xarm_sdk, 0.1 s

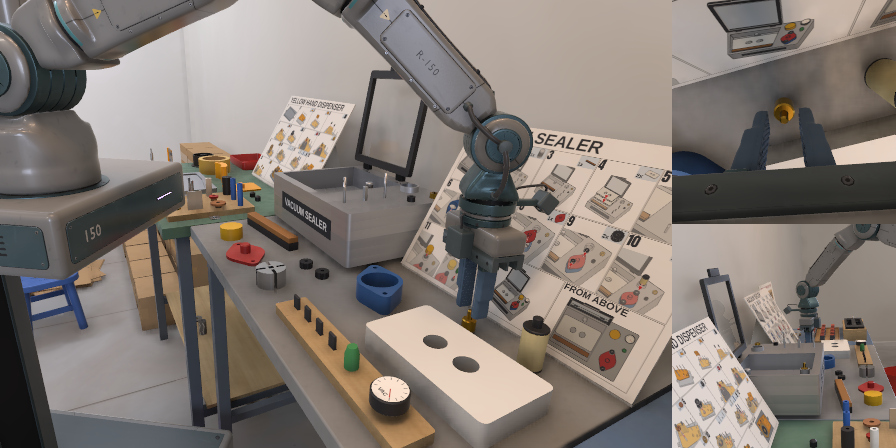R 692 -22 42, 0 0 -100, 43 -90 0, 25. Camera 559 -583 337, -10 94 -32, 99 12 3
arm.set_servo_cartesian([691.9, -22.4, 42.3, 180.0, 0.1, 25.4])
arm.set_gripper_position(195)

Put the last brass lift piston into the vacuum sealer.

arm.set_servo_cartesian([692.0, -22.3, 34.2, 179.9, 0.1, 25.4])
